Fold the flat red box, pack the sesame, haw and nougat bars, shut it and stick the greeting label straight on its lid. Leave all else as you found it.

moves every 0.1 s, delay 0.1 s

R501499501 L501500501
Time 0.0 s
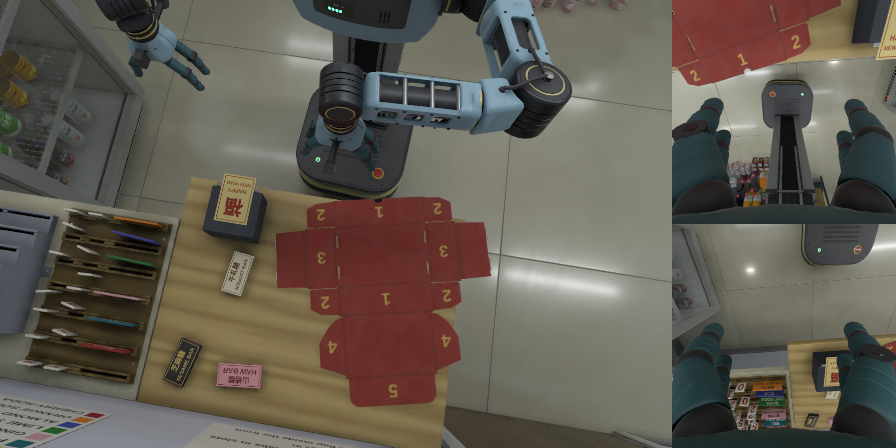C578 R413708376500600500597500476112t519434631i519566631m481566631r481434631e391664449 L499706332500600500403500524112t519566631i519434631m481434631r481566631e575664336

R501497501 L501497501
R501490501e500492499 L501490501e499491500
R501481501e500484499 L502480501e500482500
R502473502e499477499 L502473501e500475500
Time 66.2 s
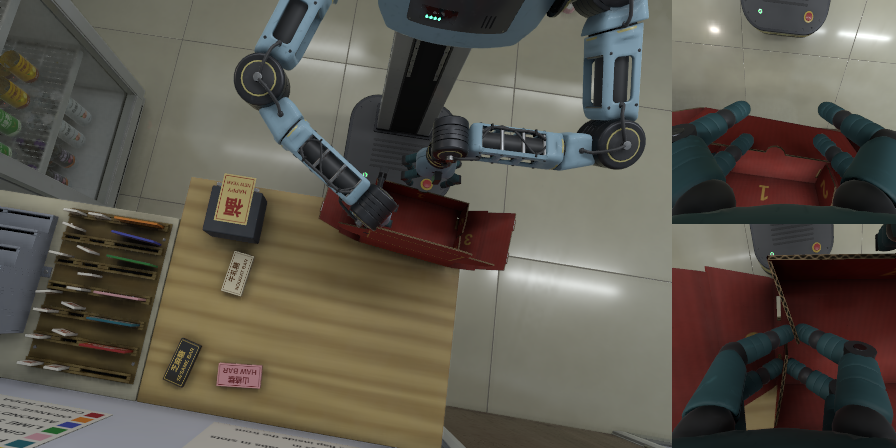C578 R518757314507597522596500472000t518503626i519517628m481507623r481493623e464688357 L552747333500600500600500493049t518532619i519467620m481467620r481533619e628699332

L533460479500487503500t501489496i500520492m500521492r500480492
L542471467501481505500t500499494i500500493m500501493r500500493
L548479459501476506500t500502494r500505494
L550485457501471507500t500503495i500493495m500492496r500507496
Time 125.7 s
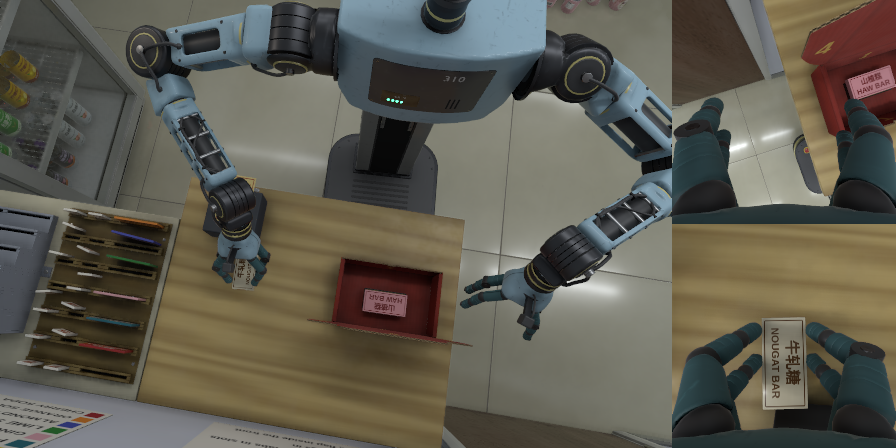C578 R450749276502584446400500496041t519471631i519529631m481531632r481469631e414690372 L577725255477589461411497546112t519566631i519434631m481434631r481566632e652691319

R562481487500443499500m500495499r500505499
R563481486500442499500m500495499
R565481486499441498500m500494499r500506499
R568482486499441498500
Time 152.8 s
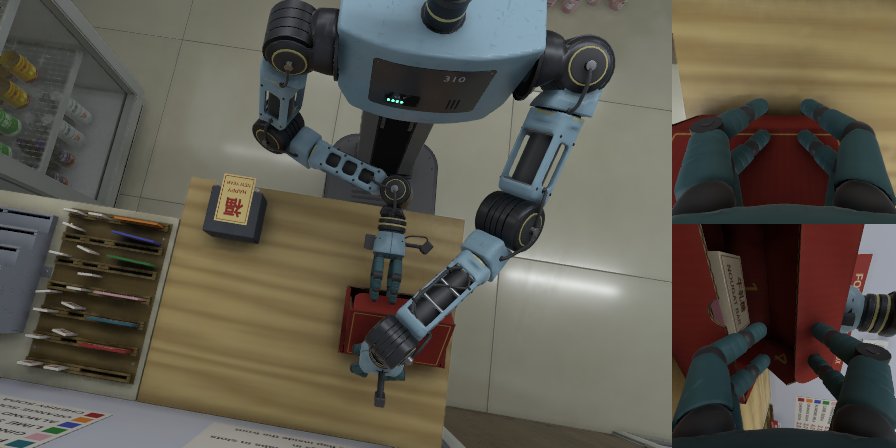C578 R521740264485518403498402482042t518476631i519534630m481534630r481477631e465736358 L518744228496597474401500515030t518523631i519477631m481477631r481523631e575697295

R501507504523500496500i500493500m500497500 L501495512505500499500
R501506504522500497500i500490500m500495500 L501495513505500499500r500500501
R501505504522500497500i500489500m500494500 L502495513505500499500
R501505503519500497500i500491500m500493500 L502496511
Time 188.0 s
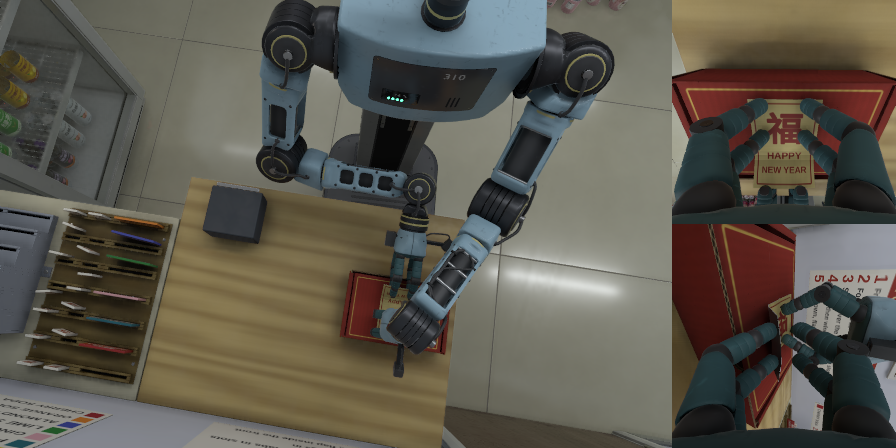C578 R532744267485539409494408461014t519486630i519516631m481516631r481486630e468730338 L529747248500600499401500516030t519523631i519477631m481477631r481523631e576712304

R501493502516500497500t500513495i500482492m500482492r500518492
R501493504517500497500t500513495r500518492 Lt500501501i500498501
R502494508515500497500t500509496i500492497m500492497r500514494
R502494510510500498500t500506498i500498500m500499500r500509496
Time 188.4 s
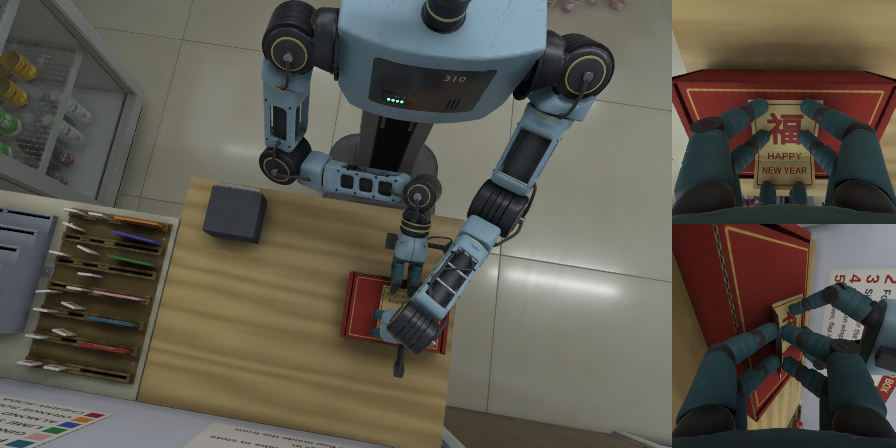C578 R532743267486558419490418443000t519489630i519503626m481503626r481489629e471730337 L529747247500600499401500516030t518523631i519477631m481477631r481523631e576713305

R503494513t500503499i500502502m500503502r500505498
R503494514503499499500t500501500i500504502m500505502r500502499 Lm500501501
R503495514i500504502m500505503r500503499 Lm500500501
Ri500504502m500505502r500502499
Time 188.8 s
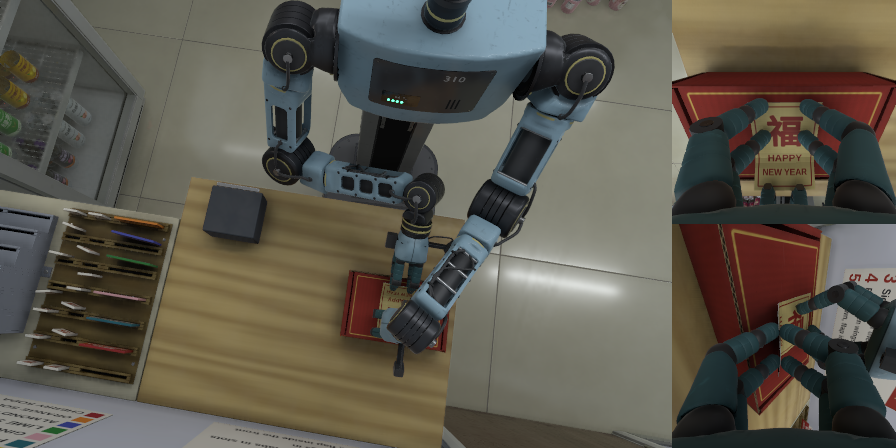C578 R533743269487563423490422438000t519488630i519504628m481505627r481488630e472731338 L529747248500600499401500516029t518522631i519477631m481479631r481523631e576713305

Rt500502499i500504502m500504502r500502499 Li500497502m500498501
R502497505
Rr500501499 Lt501502501m500497501
Ri500502501m500502501
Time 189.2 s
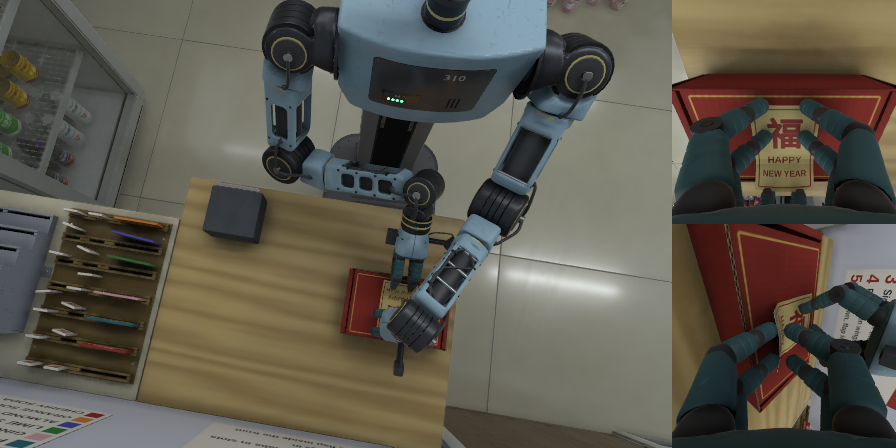C578 R533743271488564424490423437005t519487631i519508630m481510630r481487631e472731338 L529747248500600499401500516029t518523631i519478631m481479631r481523631e576713305

Rt500502500 Lr500501501e504500499
Rt500499500i500505501m500503501r500499500 Li500496502m500496501e513496492
Ri500505501m500504501r500497501 L501510499e522491485
Le528486480
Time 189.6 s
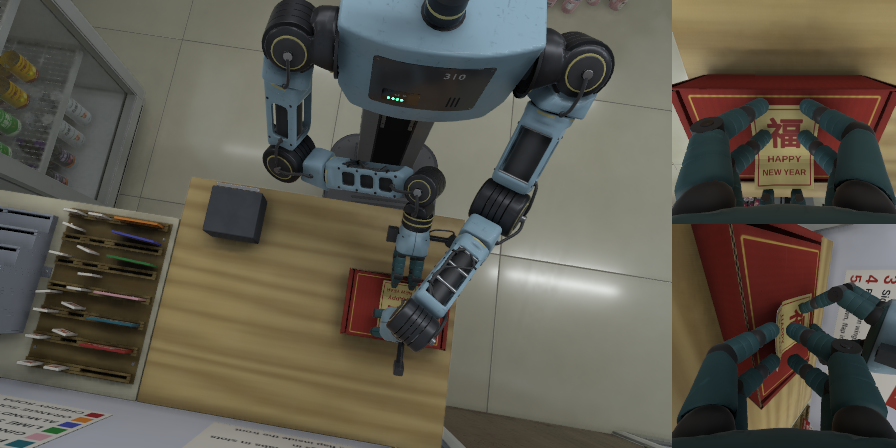C578 R533742272488564424490423437008t519487631i519511631m481512631r481488631e472731338 L529747248500600498401500516029t518522631i519477631m481478631r481523631e579711302

Lt501503501e528481479
Rm500501500 Lm500497500e527477479
Lm500497500e524474480
R500501499502500500500 Lt501504501e519475483
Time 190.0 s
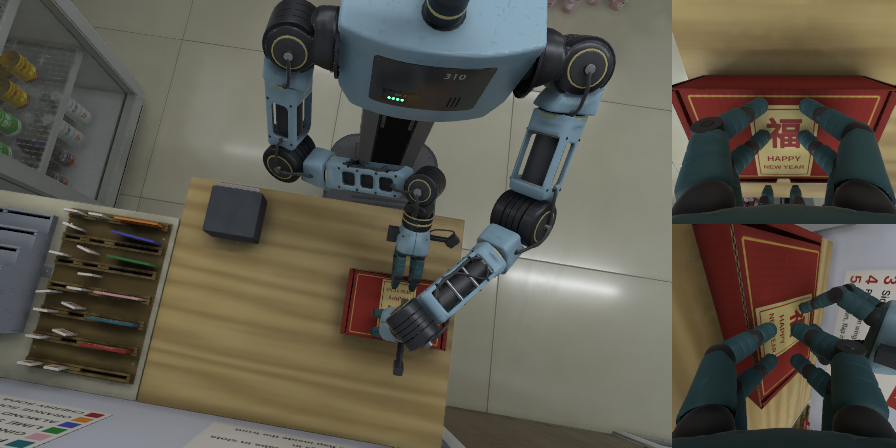C578 R533742272488564424490423437012t519486631i519514631m481515631r481485631e472731338 L529747248500600498401500516029t519522631i519477631m481477631r481522631e586706297

R500501499508500499500 Le513482489
R500502498513500498500 Lt500504501m500500501
R500502498516500498500e510497492 Lm500501500
R499502497517500498500 L501510500r500501500
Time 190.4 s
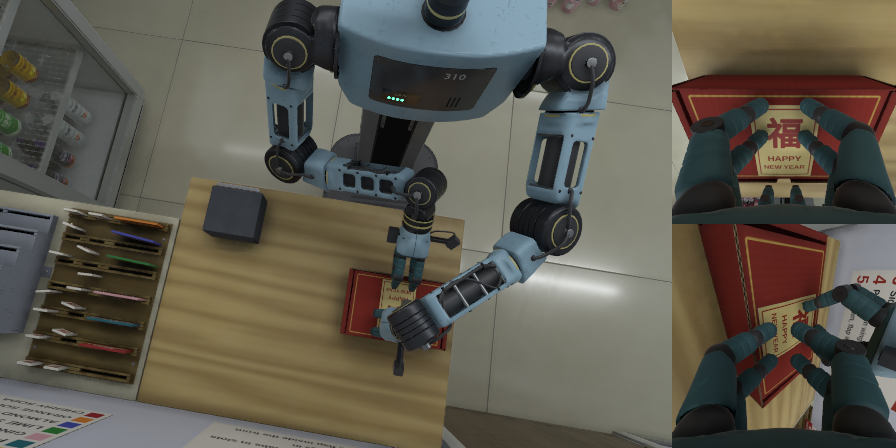C578 R533742272489569429489428432012t519486631i519514631m481515631r481485631e473731338 L529747248500600498401500516029t519523631i519478631m481475631r481523631e592698292

R500502497518500497500 Li500495502m500502500
R500502498516500497500
hold
Li500494502
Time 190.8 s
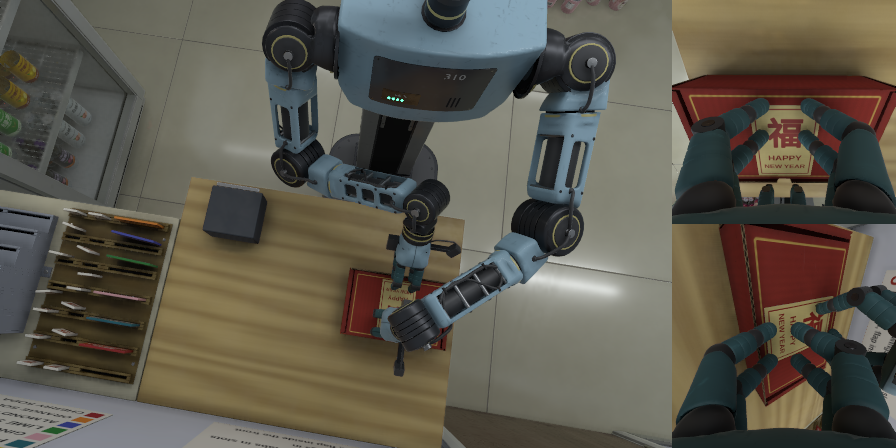C578 R533743272491582444487443419012t519486631i519514631m481515631r481485631e477730335 L529747248500600498401500516029t519523631i519478631m481476631r481524631e592698292

hold
Lm500502500
Li500493502
hold
R499501499 Lm500503500
R498501498 Li500492502r500499500
hold
R498501498 Lt500502502
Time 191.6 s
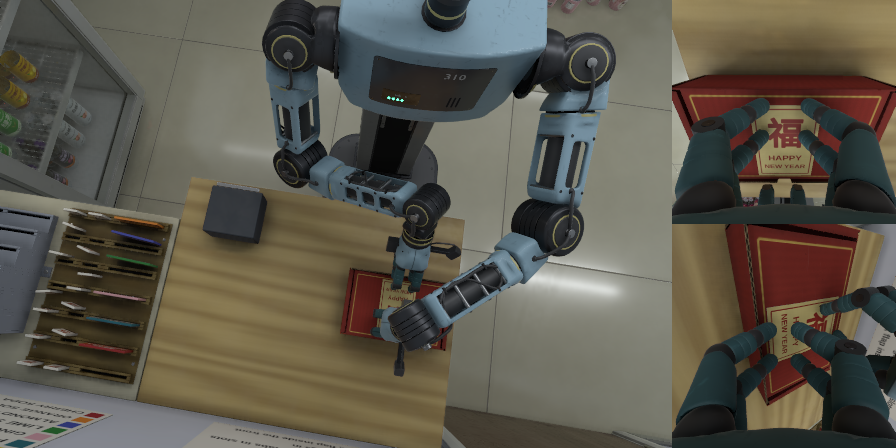C578 R533743272491584447487446417012t519486631i519514631m481515631r481485631e478730335 L529747248500600498401500516029t519524631i519478631m481476631r481524631e592698292

Li500491502
Lt500502501m500504499
hold
R500500500 L501509500m500502499
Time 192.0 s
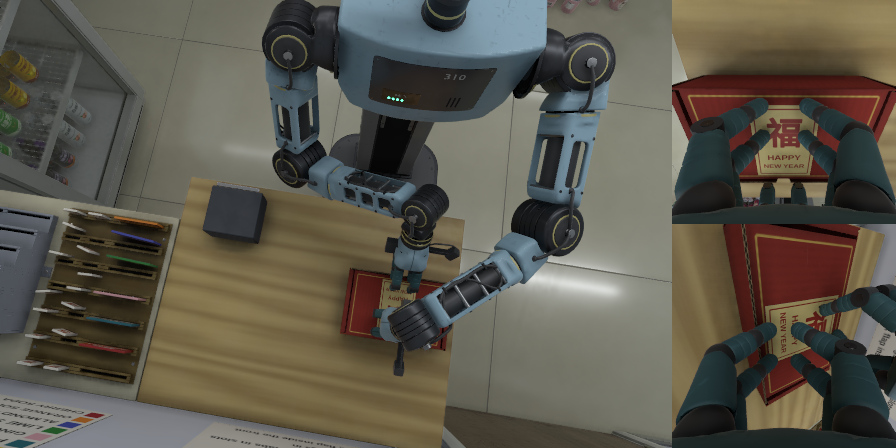C578 R533744271491584447486446417012t519486631i519514631m481515631r481485631e478730335 L529747248499600498401499516029t519522631i519477631m481478631r481523631e592698292

R500498513497500501500 L502500501m500499500
R499495530492500501500 L502489502
R492494539480500503500 L503485509m500498501
R483494540469501505500e457505525 L503484520t500501500i500498500
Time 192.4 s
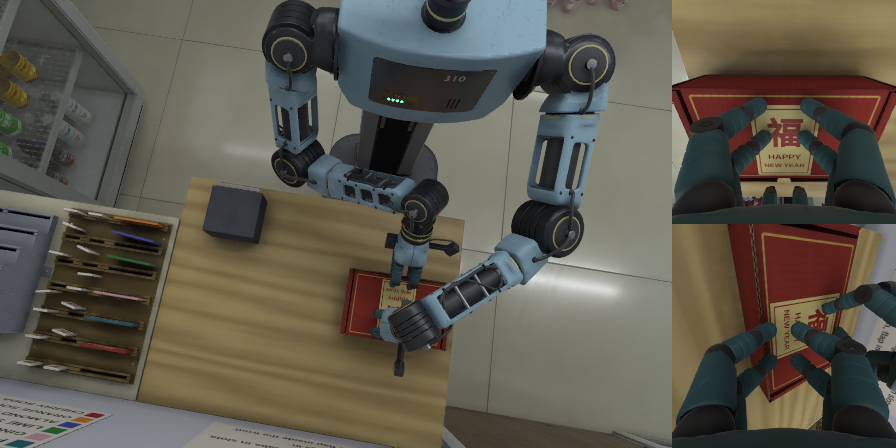C578 R533743275491582444487443419012t519486631i519514631m481515631r481485631e476731337 L529747247500600499401500516034t519524632i519474632m481479631r481523631e592698292

R475496537461500507500e448500524 L504490532t500499499i500504499e516504502
R473497533458500507500e448495522 L505495538t500498499i500506498m500499500
R479498524468499505500 L505501535
L505505529
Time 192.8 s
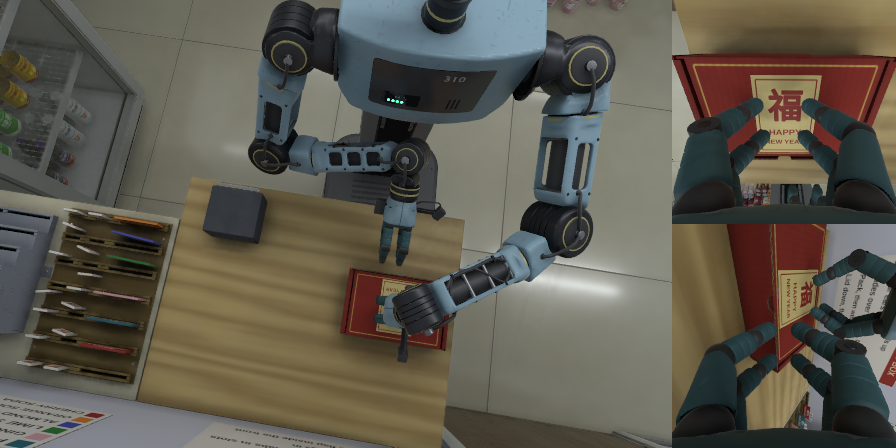C578 R524740288486548413492412453012t519486631i519514631m481515631r481485631e458731347 L531742258500600498401500516033t519524631i519474632m481477631r481523631e599700292

R497500505493500501500 L504509520i500502500
L502513512
L501515505
L500516502
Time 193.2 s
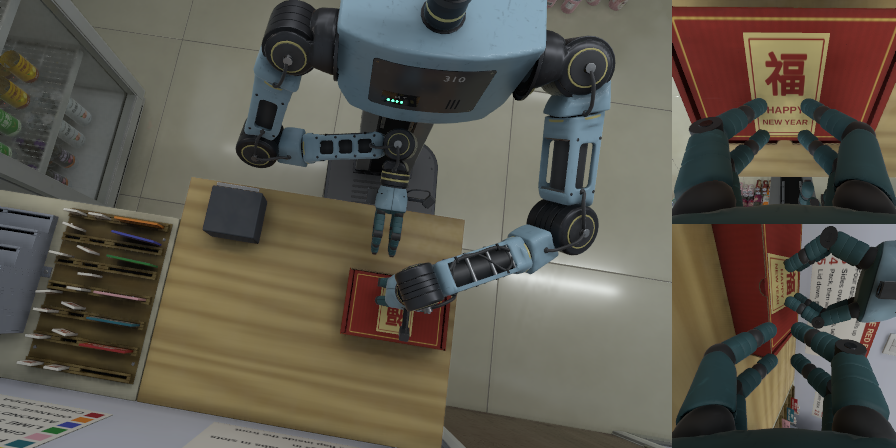C578 R523740289486538409494408462012t519486631i519514631m481515631r481485631e456731348 L532745264500600499401500516031t519523631i519476631m481477631r481523631e601703294

L500512501
hold
hold
R500500499
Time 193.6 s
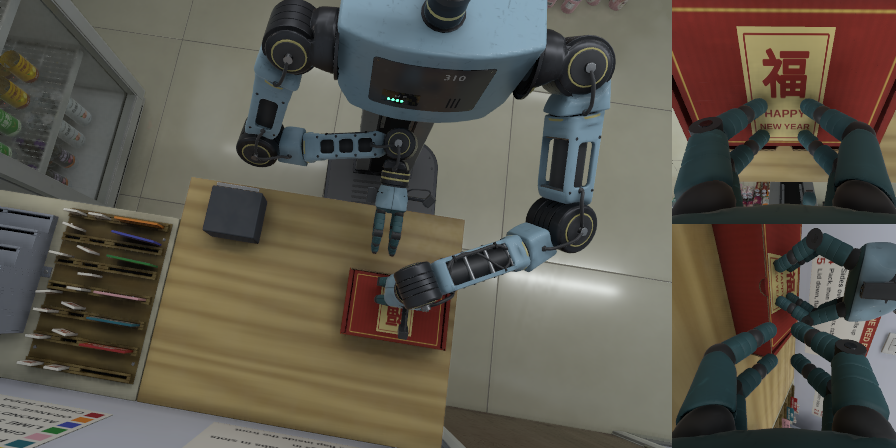C578 R523740290485538409494408462012t519486631i519514631m481515631r481485631e456731348 L532748264500600498401500516030t519523631i519476631m481477631r481523631e601704295

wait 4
Li500501501r500501500
R501499501
hold
hold
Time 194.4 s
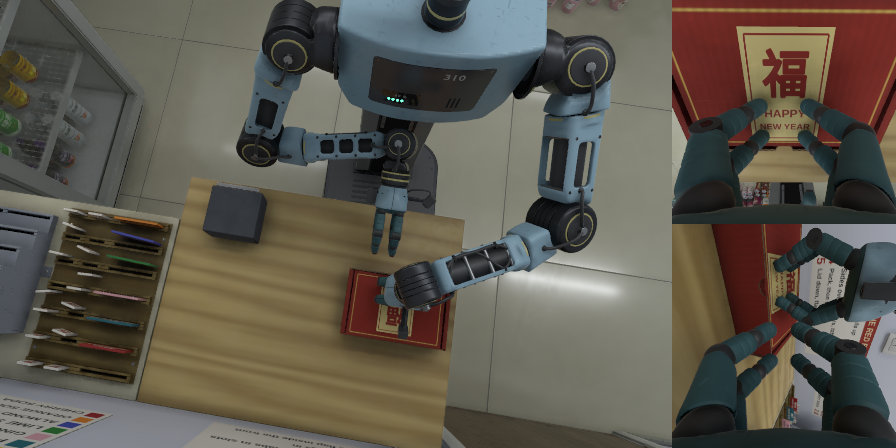C578 R523740290485538409494408462012t519486631i519514631m481515631r481485631e456731348 L532748264500600498401500516030t519523631i519477631m481477631r481523631e601704295

Lt499500501
Li500501501
hold
Rt500497500i500503500m500503500r500497500 L501506501t500505501i500498501m500497500r500504500
R498500501499500500500t500485500i500515500m500515500r500485500 L501496501t500519500i500484500m500485500r500515500
R496499501497500501500t500473500i500527500m500526500r500474500 L501482500t500535498i500467499m500473500r500527500
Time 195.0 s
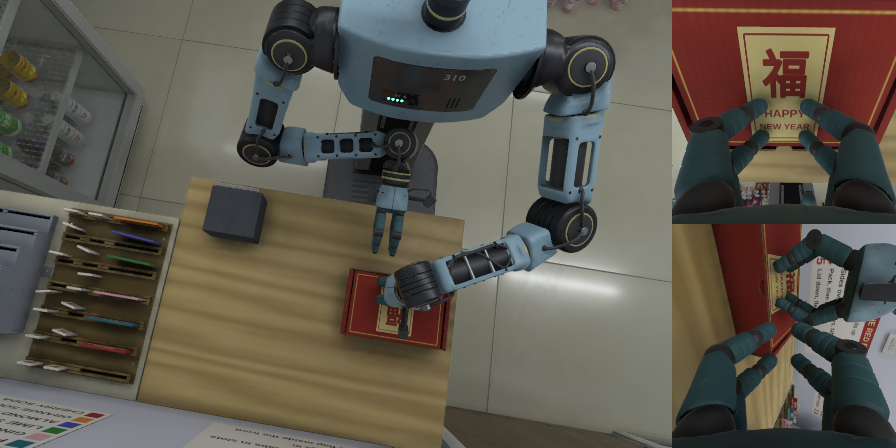C578 R523740290485538409494408462015t519484631i519516631m481516631r481484631e456731348 L532748264500600498401500516031t519523631i519477631m481476631r481525631e601704295

R494498502495500501500t500466500i500536500m500535500r500465500 L502470498501500500500t500540496i500460497m500473500r500526500
R493497503494500501500t500474499 L504463495500500501500t500519499i500478499
R493497504494500501500t500485499 L508465491499500503500t500502500i500494499
R493498503494500501500i500507499r500492499 L512468484497500504500t500493502
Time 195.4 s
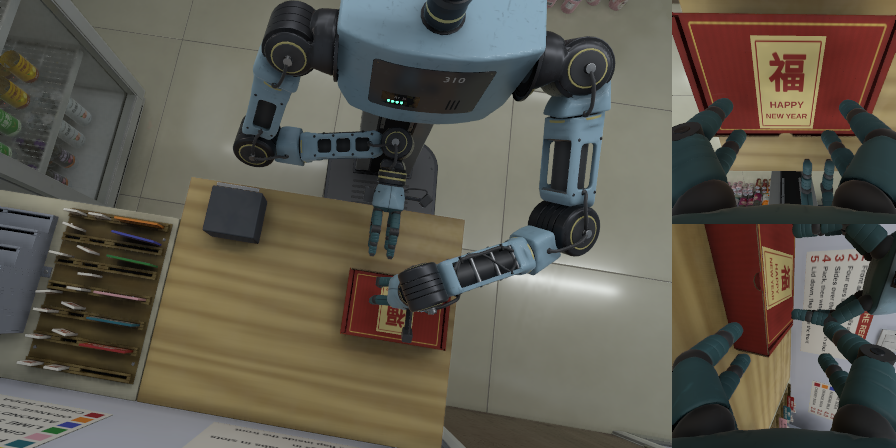C578 R521739290485533407495406467082t519450631i519549632m481548632r481452632e454730348 L532738263499600499401499516101t519560630i519443630m481449631r481550631e601702293

R493498502494500501500 L515471479496500505500i500504501
R493499502494500501500 L516473476496499505500
R494498502494500501500m500501500 L517474475496499506500e515486496
R493498502494500501500 L517474476496499506500
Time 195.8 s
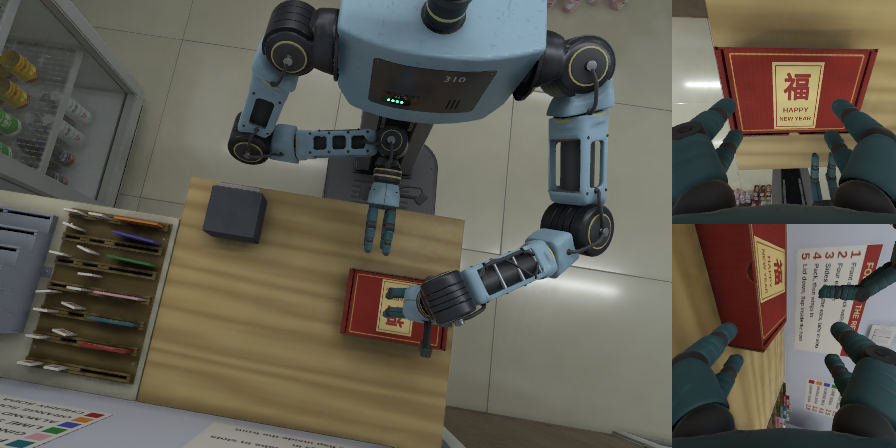C578 R518738291485527405496404474089t519447631i519553631m481552631r481447631e451729349 L537728255493600494401494516091t519553631i519446631m481447631r481552631e605698292

R493498502494500501500 L518474475495500506500
R493498502494500501500 L517474476496500506500
R495498502 L512481482497500505500
L507489490
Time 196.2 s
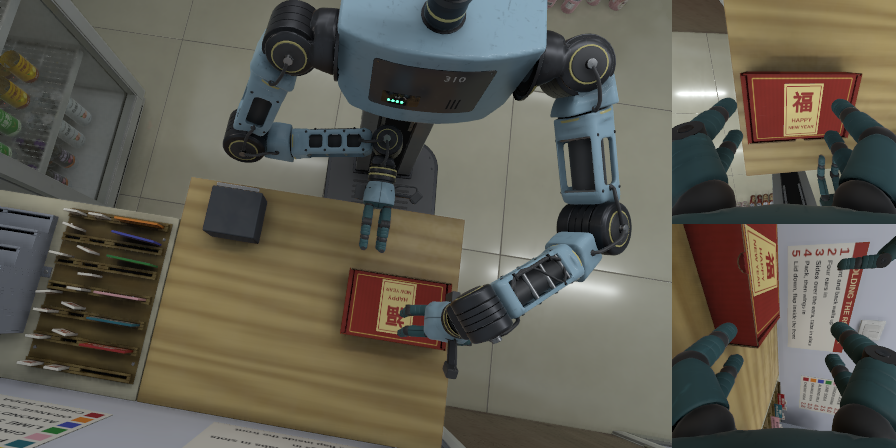C578 R516738291485519403497402481089t519447631i519553631m481553631r481447631e448728350 L543719246485598490402486516090t519553631i519447631m481447631r481552631e611692291

hold
L500499501499500500500
hold
hold
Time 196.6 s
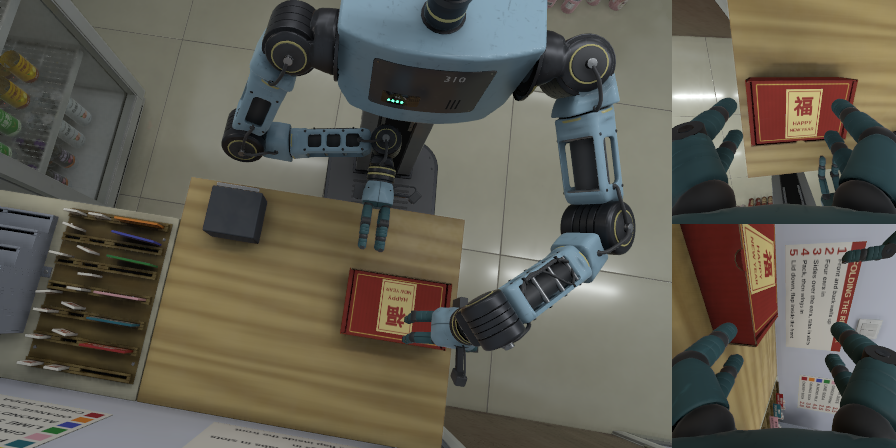C578 R516737291485519403497402481089t519447631i519553631m481553631r481447631e448728350 L544718245484598489402486516090t519553631i519447631m481447631r481552631e611692291

hold
R500500501
hold
L500500501
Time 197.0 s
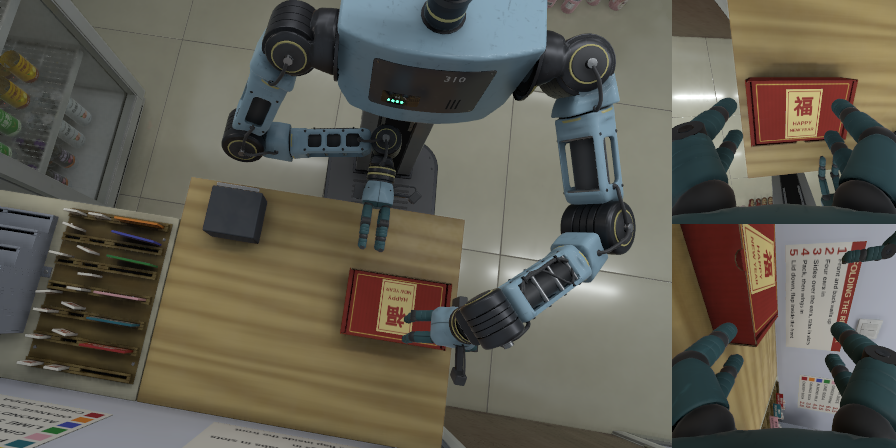C578 R516737291485519403497402481089t519447631i519553631m481553631r481447631e448728350 L544718245484598488402486516090t519553631i519447631m481447631r481552631e611692291

hold
hold
hold
hold
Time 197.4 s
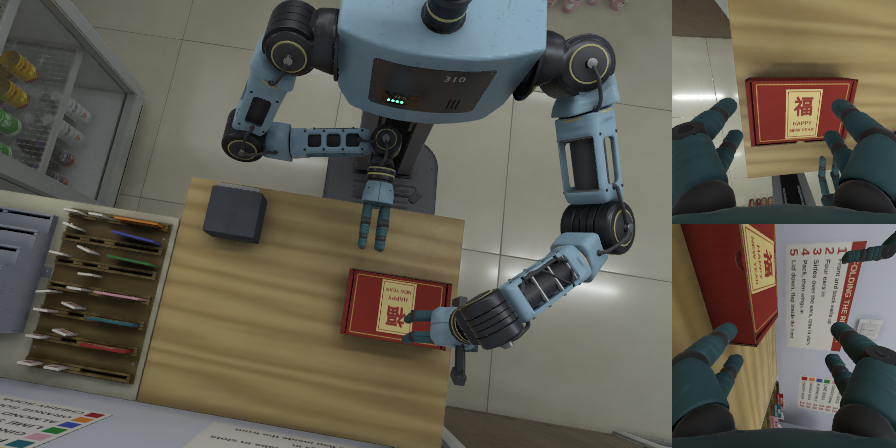C578 R516737291485519403497402481089t519447631i519553631m481553631r481447631e448728350 L544718245484598488402486516090t519553631i519447631m481447631r481552631e611692291

done
